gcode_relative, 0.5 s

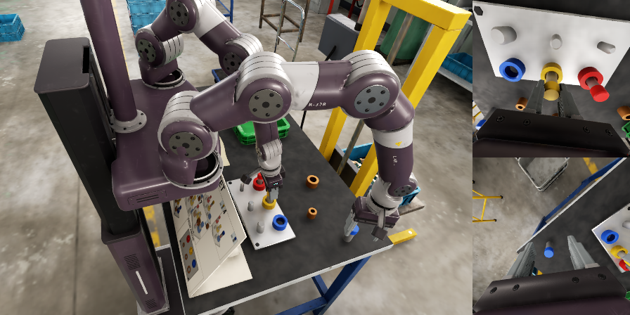R 483 -352 980, 1 0 -100, -87 50 -1, 64. L 348 -82 880, 18 -2 -98, 7 100 -1, 28. Base. Camera -13 -615 1660, 27 66 -70, 94 -33 5

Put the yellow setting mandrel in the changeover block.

T2 G91 G1 X-0.2 Y-0.1 Z-8.9 A0.0 B0.0 C0.0 S0.0
